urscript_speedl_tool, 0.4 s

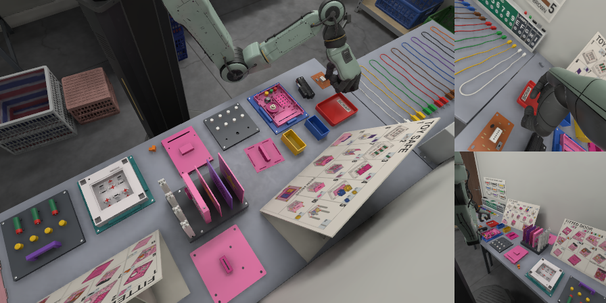R 407 717 628, 0 100 0, 60 0 -80, 10, tips 22 36 128, 24 77 131, 8 53 89, -14 48 79. Base. Camera 770, 1 89 45, 100 -1 0

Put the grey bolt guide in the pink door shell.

speedl(in_tool([0.000, 0.045, -0.001, 0.00, 0.00, 0.09]), a=5)
rq_move(233)
set_thumb([0.000, 0.000, 0.000])
set_index([0.000, 0.000, 0.000])
set_middle([0.000, 0.000, 0.000])
set_ring([0.000, 0.000, 0.000])
set_base([0.000, 0.000, 0.000])
